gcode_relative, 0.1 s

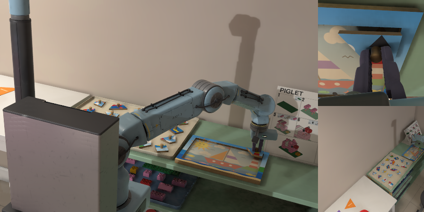R 666 -375 51, 1 -1 -100, 26 -96 2, 13. Base. Camera -909 -512 859, 86 32 -39, 37 -93 7

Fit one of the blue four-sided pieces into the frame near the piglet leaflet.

G91 G1 X0.2 Y-0.1 Z-2.7 A0.0 B0.0 C0.0 S9.6
